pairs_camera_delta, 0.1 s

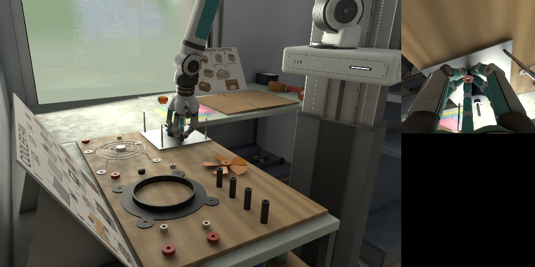R -65 -2 1123, -10 88 47, -71 -39 59, 19, tips 0 -16 146, 20 -7 147, 11 14 147, -12 14 147, -16 -6 147. Base. Camera 1243, 1 -94 -33

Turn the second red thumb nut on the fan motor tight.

position x=+0 y=+1 z=+1 rotation rx=+0.0 ry=+1.8 rz=+0.8 grip=-15 thumb thumb_x=+0 thumb_y=+17 thumb_z=-10 index index_x=-28 index_y=+9 index_z=-17 middle middle_x=-17 middle_y=-21 middle_z=-17 ring ring_x=+17 ring_y=-21 ring_z=-17 little little_x=+24 little_y=+8 little_z=-16 | base forward=+0 left=+0 turn_left=+0.0
